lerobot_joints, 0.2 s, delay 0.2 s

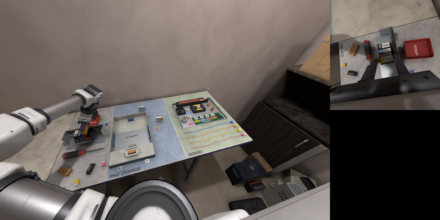R joints -69 110 104 100 102 91 -120, 720 312 130, -1 56 -83, 100 0 -1, 47. Torso joints 631. Base. Camera 249 -21 606, 69 -18 -70, -26 -97 0
{"j1.pos": -69.4, "j2.pos": 109.6, "j3.pos": 103.5, "j4.pos": 99.9, "j5.pos": 102.3, "j6.pos": 90.5, "j7.pos": -119.7, "grip.pos": 43, "t1.pos": 630.6, "forward.pos": 0.0, "left.pos": 0.0, "turn_left.pos": 0.0}

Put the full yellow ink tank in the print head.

{"j1.pos": -68.9, "j2.pos": 107.9, "j3.pos": 105.4, "j4.pos": 100.1, "j5.pos": 104.1, "j6.pos": 89.4, "j7.pos": -121.1, "grip.pos": 34, "t1.pos": 630.6, "forward.pos": 0.0, "left.pos": 0.0, "turn_left.pos": 0.0}
